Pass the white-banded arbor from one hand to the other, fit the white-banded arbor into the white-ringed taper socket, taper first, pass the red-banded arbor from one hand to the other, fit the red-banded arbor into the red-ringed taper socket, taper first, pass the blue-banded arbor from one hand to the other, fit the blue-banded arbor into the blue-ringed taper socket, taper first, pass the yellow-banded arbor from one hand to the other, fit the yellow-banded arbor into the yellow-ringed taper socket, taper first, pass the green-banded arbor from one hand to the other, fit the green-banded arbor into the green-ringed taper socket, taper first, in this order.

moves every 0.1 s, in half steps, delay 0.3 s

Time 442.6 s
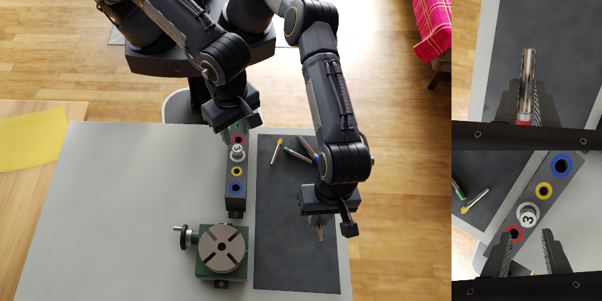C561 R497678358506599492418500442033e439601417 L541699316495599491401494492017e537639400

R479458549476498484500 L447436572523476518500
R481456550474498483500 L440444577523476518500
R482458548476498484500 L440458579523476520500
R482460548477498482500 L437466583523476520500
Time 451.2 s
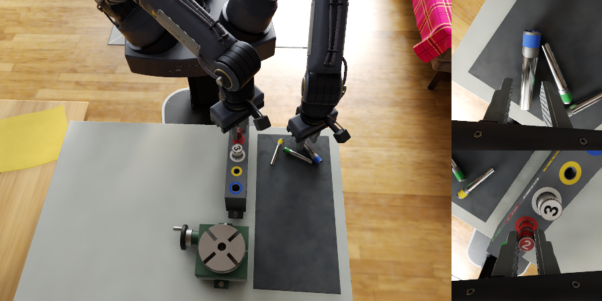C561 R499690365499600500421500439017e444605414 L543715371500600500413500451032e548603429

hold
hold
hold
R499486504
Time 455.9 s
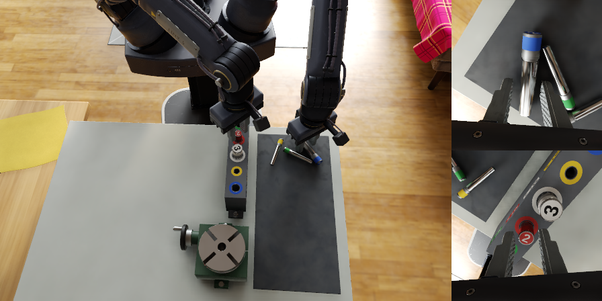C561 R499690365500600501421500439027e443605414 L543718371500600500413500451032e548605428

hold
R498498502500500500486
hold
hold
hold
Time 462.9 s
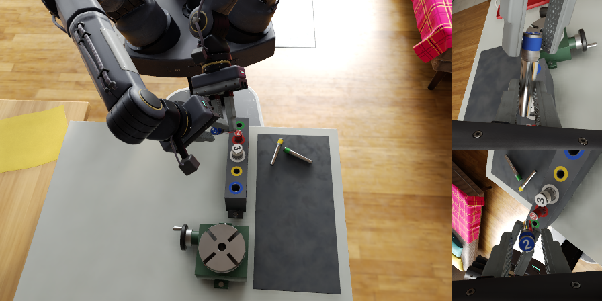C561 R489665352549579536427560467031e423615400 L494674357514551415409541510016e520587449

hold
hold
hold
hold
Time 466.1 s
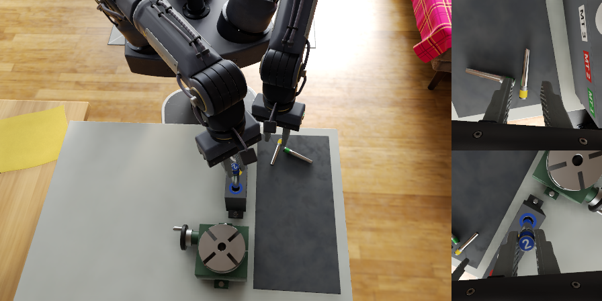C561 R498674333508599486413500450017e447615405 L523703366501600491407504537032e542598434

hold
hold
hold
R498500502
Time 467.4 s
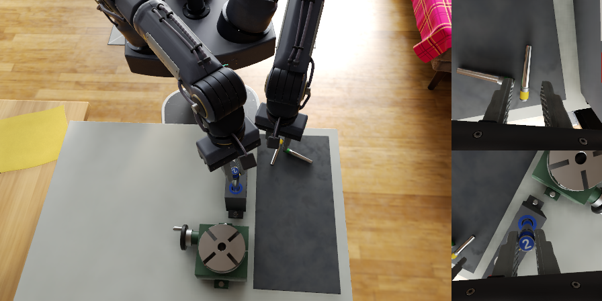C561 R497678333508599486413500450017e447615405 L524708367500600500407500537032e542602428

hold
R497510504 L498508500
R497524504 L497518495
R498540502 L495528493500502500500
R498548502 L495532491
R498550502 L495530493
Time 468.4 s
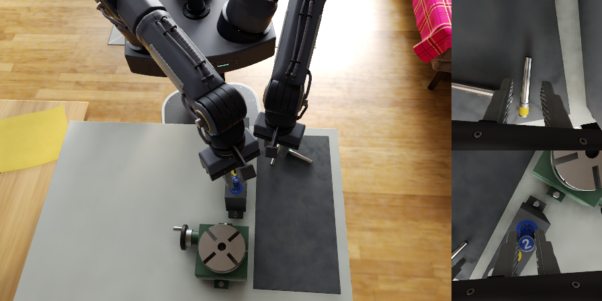C561 R497690333508599486413500450017e447617404 L523715365500600500407500538032e541606423

hold
hold
hold
hold
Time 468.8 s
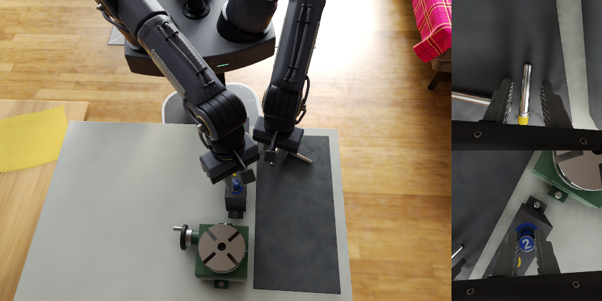C561 R497693333508599486413500450017e447618403 L523718364500600500407500538032e541608421

R497496504
R498486500
R501474496
R505466493
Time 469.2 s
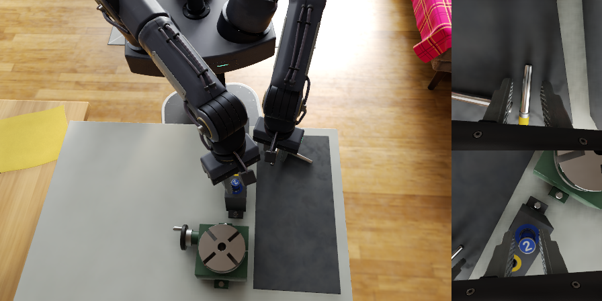C561 R498693333508599486413500450027e447618403 L523718364500600500407500538032e541608421

R505468495
R503480496
hold
hold
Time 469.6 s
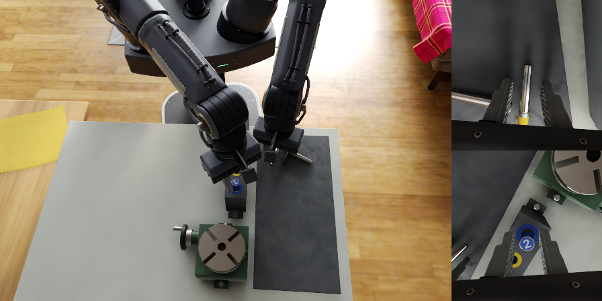C561 R498688332508599486413500450027e448619403 L523718364500600500407500538032e541608421

R497498504500500500481
hold
hold
hold
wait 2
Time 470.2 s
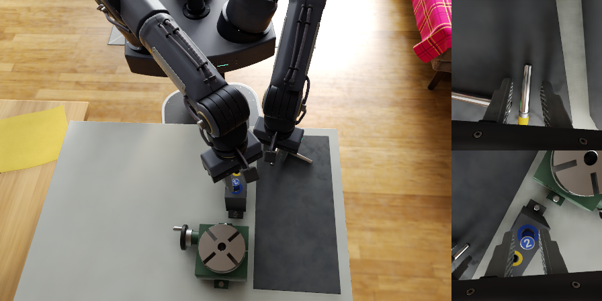C561 R498687331508599486413500450027e448619403 L523718364500600500407500538032e541608421

R498500502
R498510502
R498520502
R500526502
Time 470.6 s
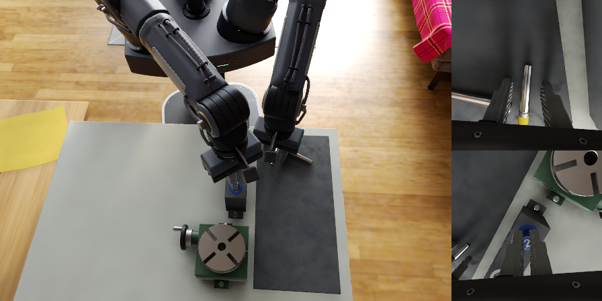C561 R498687331508599486413500450006e448619403 L523718364500600500407500538032e541608421

R500532502
R498534502
hold
hold
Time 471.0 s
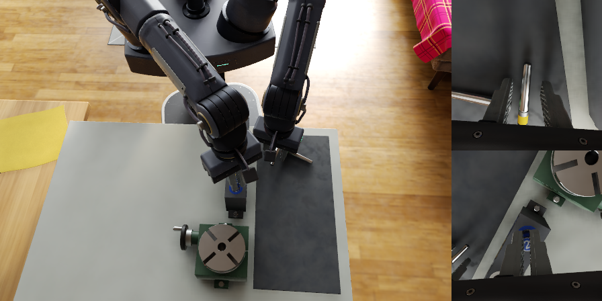C561 R498688331508599486413500450006e448619403 L523717365500600500407500538032e541608421

hold
hold
hold
hold
L500498498
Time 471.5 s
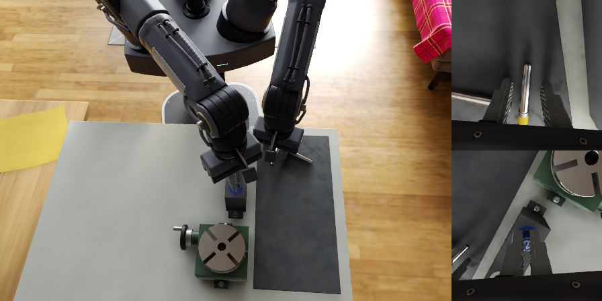C561 R498688331509599486413500450006e448619402 L523718364500600500407500538032e541608421

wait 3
R500514502
R500496502502500500520
R500492502
hold
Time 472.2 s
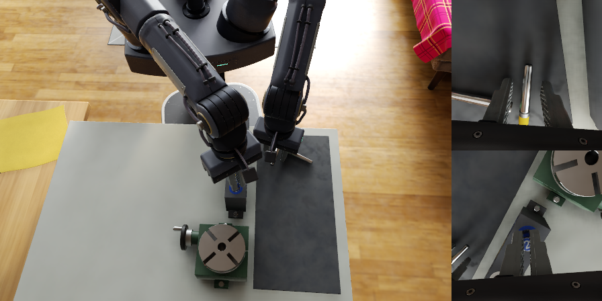C561 R498688331508599486413500450006e448619402 L523718364500600500407500538032e541608421

R497494504
hold
hold
R497500504
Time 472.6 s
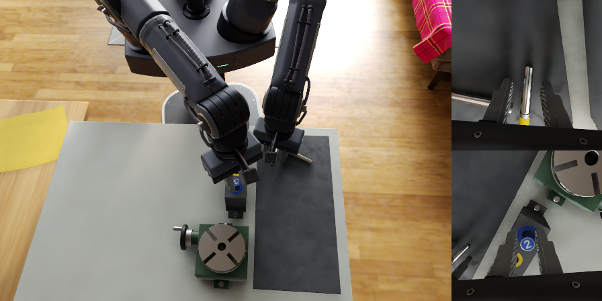C561 R499687331508599487413500450026e448619403 L523718364500600500407500538032e541608421

R497510508
R494520513
R492520511
R494512509
R497506506
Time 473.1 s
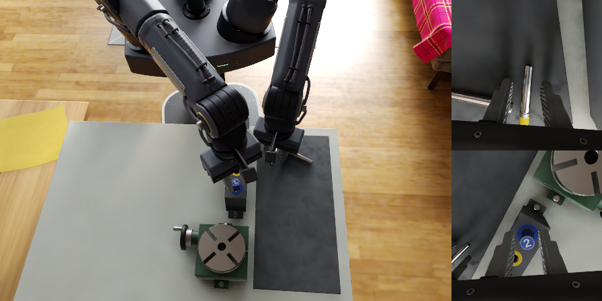C561 R498688332508599487413500450026e448618403 L523718364500600500407500538032e541608421

hold
hold
R498498502500500500486
hold
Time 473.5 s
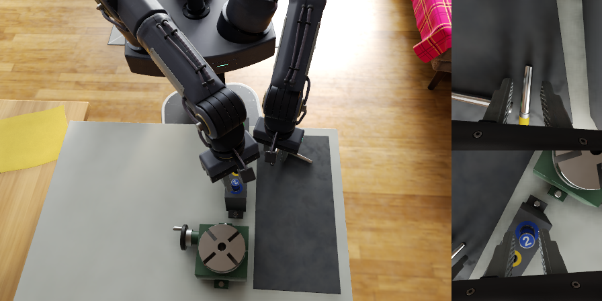C561 R497691333508599487413500450026e447617403 L523718364500600500407500538032e541608421

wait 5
R500496502498500500494
R500494502
hold
R500492502500500500500
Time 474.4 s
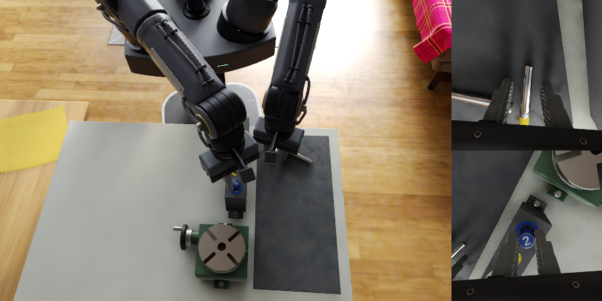C561 R497691333508599487413500450017e447617403 L523718364500600500407500538032e541608421

hold
hold
R498498502
hold
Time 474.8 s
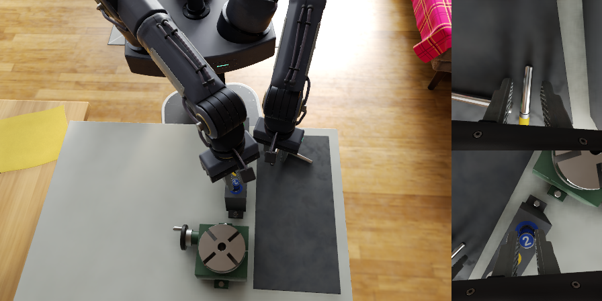C561 R497691333508599487413500450017e447617403 L523718364500600500407500538032e541608421

R498498502500500500500
hold
R500498502500500500511 L498500502500500500468
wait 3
R497500504 L500498502
hold
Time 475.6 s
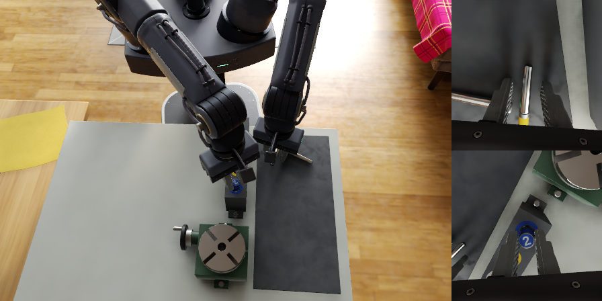C561 R497691333508599486413500450021e447617403 L523718364500600500407500538030e541608421

hold
hold
hold
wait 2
L497498504
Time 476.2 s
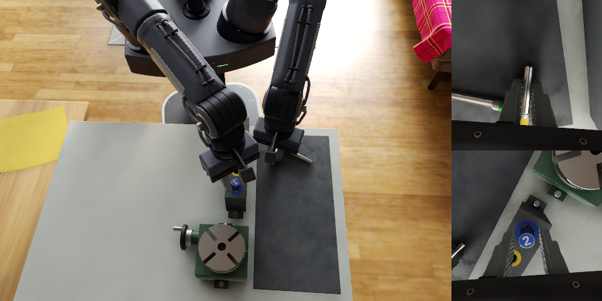C561 R497691333508599487413500450028e447617403 L523718364500600500407500538010e541608421

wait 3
R500484502 L500482502
R498468502498500500497 L500466502500498500500
R495452507496500497500 L496448501504494503500
R490446512495500495500 L489438502509488506500
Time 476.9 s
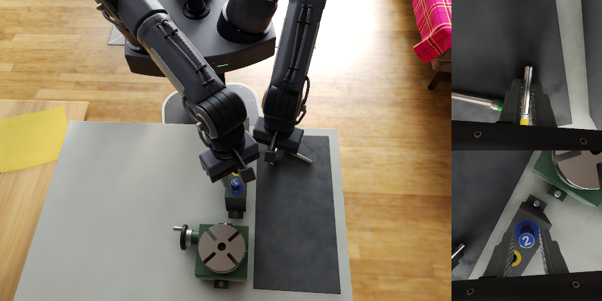C561 R497691333508599487413500450028e447617403 L523718364500600500407500538010e541608421

R477446527491498492500 L484436501517480509500
R465448539486498489500 L482440501522472512500
R457452548480498486500 L477444502522470512500
R455452551480498484500 L476442500522470512500
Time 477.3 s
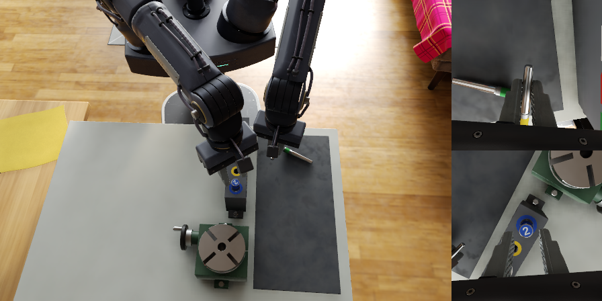C561 R496683334510598484413500450025e444613406 L522708364498600503406497534010e542605425

R452452553480498484500 L472442499524470512500
R453452551480498484500 L470446497524470512500
R455452551480498484500 L466448496522470512500
R455452551480498486500 L463450494522470512500
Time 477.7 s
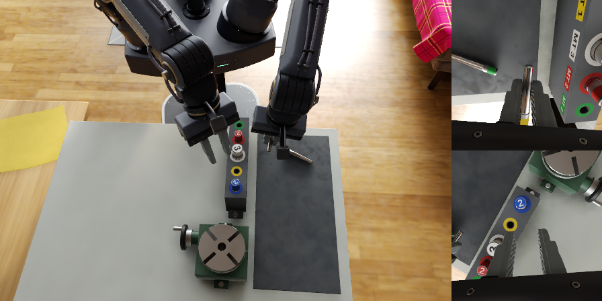C561 R489673343519594472414502449025e430598419 L518696364488598517402485512010e541605424

R454452553480498486500 L457452493522470514500
R457458549480498484500 L453456490524470514500
R465470539484498487500 L449460489524470512500
R475484526487498492500 L447466487522470512500
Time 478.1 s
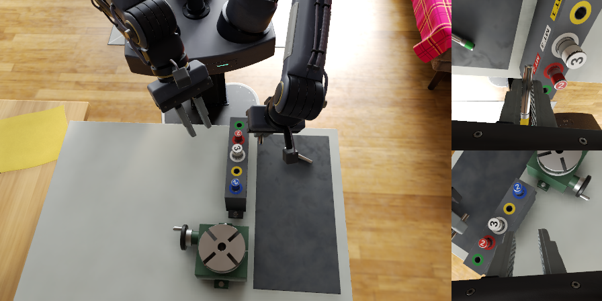C561 R479663353529586459415504447025e414589436 L511685363474592529404477487010e540608420

R487492514493500495500 L446472485522470512500
L444476484522470514500
L442480484522470514500
L442484484522470514500
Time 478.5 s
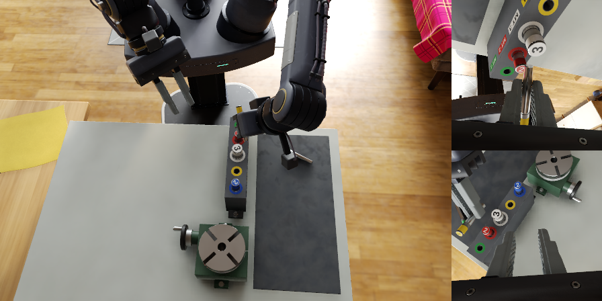C561 R472656361537578449417505445025e403586449 L501677360459584537411473463010e537613415

L440488484522470512500
L442490482522470512500
L452492486518476511500
L465496490513482508500
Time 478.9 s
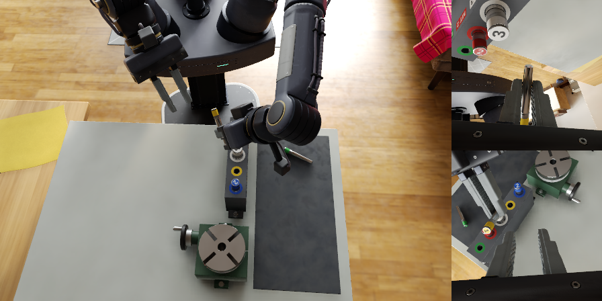C561 R471656362538577448416505445025e402586450 L487673356441571539427474437010e534619409

L483496495505490505500
hold
hold
hold
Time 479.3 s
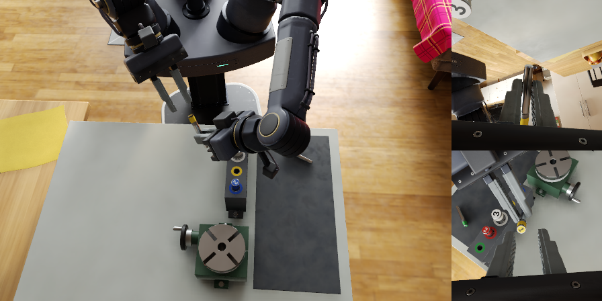C561 R471656362538577448416505445025e402586450 L478672353432563537438478425010e533622407

hold
hold
L502500502
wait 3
R505506497
R508516491
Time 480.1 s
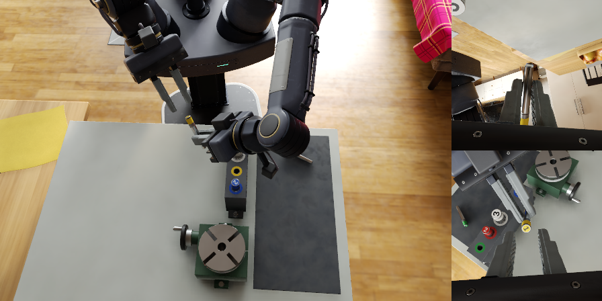C561 R471656362538577449416505445025e402586450 L478672352431562536440478423010e533622407

R513528484
R516532480
R515528482
R512520488
R505510495
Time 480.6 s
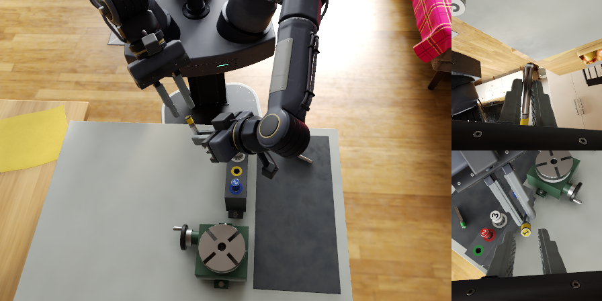C561 R473659360538577449416505445025e404586447 L478672352431562536440478423010e533622407

hold
hold
R500498502498500502474
hold
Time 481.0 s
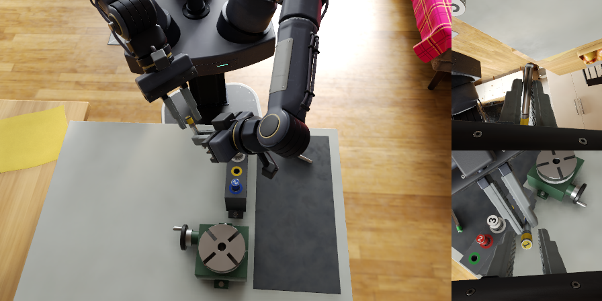C561 R475664357538577449416505445025e407587443 L478672352431562536440478423010e533622407

R501498504500500500500
hold
R500498502
hold
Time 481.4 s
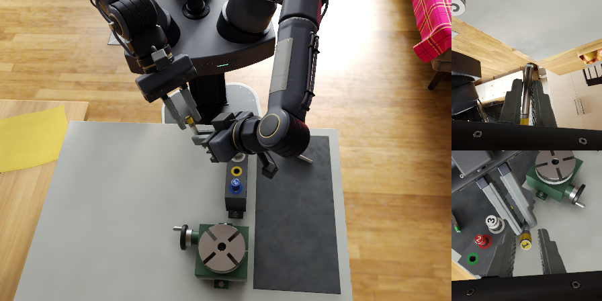C561 R475664357538577448416504445019e408587443 L478672352431562536440478423010e533622407

hold
hold
L499498504500500500520
hold
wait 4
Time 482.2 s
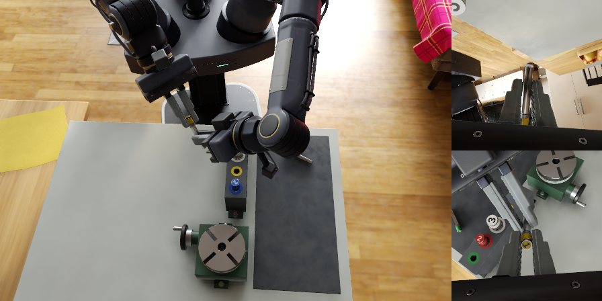C561 R475664357538577448416504445011e408587443 L478672353431562537440478423010e533622407

L508494499
L519484493
R504500501502500502500 L538478492499498496500
R511500496505500505500 L559478498496496487500
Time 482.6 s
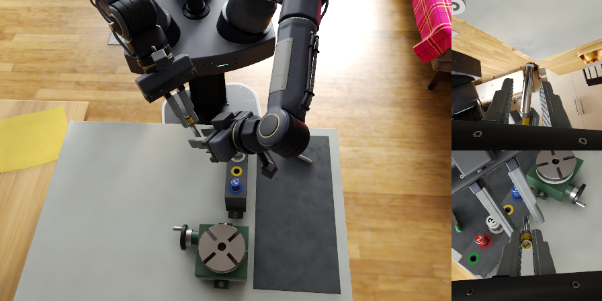C561 R475664357538577448416504445011e408587443 L478671353431562537440478423030e533622407

R522502490514500511500 L579486511491494480503
R535506484522500516500 L589498523488494474500
R544508479525500519500 L593512528487492467500
R544508477527500521500 L592522530488492465500
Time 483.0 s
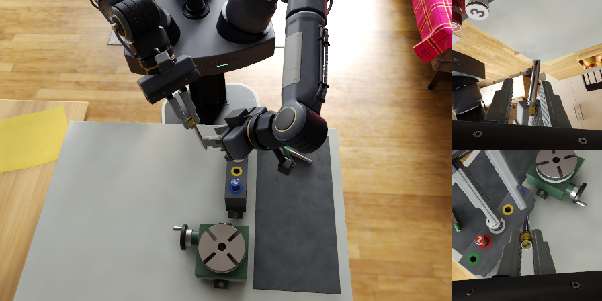C561 R477665356536579451416504446011e409587441 L487668351434567534440480422030e535621408

R545508475529500521500 L590534530488492465500
R544510477529500521500 L586544529487492467500
R543514477529500521500 L579554524487492467500
R540514478527500519500 L571562522487492467500
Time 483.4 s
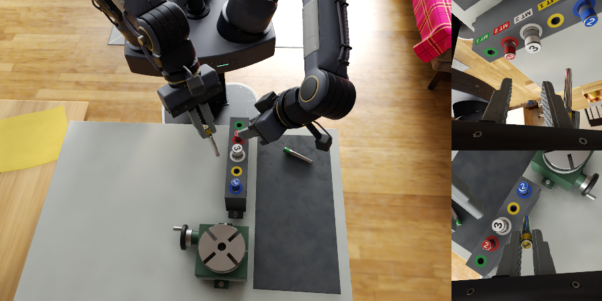C561 R485666351523592467416502446011e420591430 L507671357449582524441486421033e540609419

R536520482525500519500 L562570519489492468500
R531528485525500519500 L556578518488492465500
R520534491520500516500 L548582514488492465500
R507536497511500508500 L543584511488492465500
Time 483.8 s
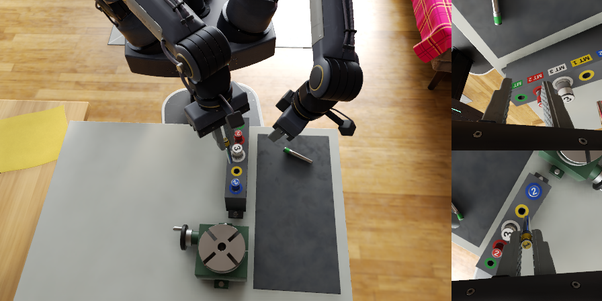C561 R494670346509599488415501447011e437602415 L523683361468594513443492418033e542603427

R498528502504500503500 L535574510489492470500
R496520501 L527558509490494476500
R498512502 L517536507492496485500
hold
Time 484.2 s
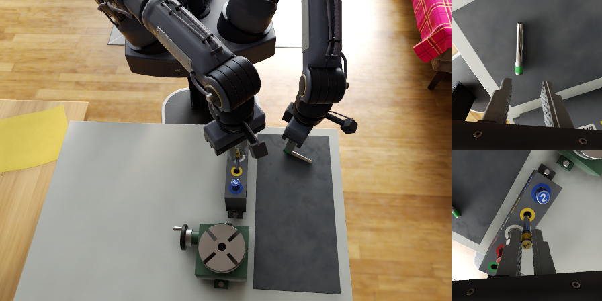C561 R498677344500600500416500446011e449615406 L533701364491600504447499415033e540601429

L500502502
hold
hold
hold
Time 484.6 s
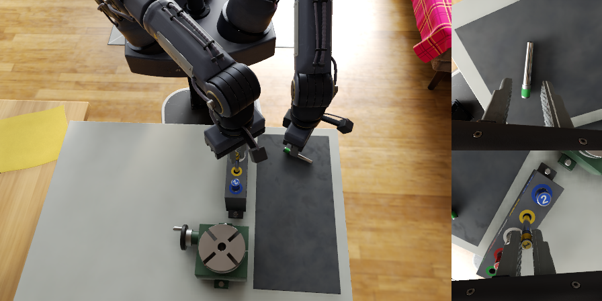C561 R498680344500600500416500447011e450616406 L537708365500600500449500414033e537601427

hold
L496498501
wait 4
R498500502
R498502502
R498506502
R500508502
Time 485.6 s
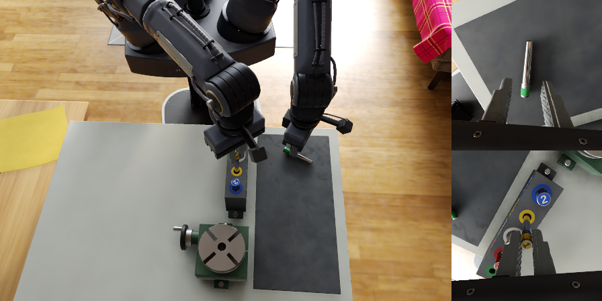C561 R498679344500600500415500447011e449616406 L536708365500600500449500414033e536601427

R500510502
R498508502
R498504502
hold
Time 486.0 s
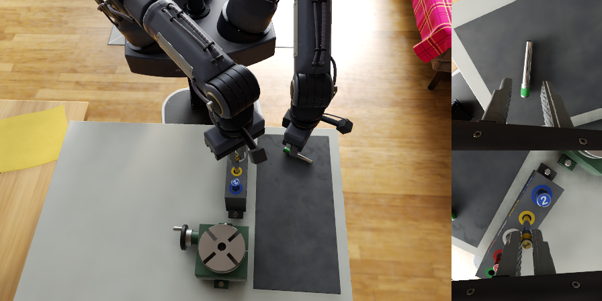C561 R498681344500600500415500447011e449616406 L536708365500600500449500414033e536601427

hold
R497510504 L502508500
R497522504 L504518499500498500500
R498534502 L507528497
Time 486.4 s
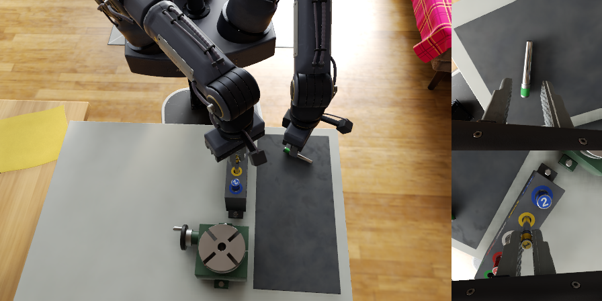C561 R498682344500600500415500447011e449616405 L536708365500600500449500414033e536601427

R500542502 L507532495
R500540502 L507530497
R498530502 L507524497
R498520502500500500500 L504518499
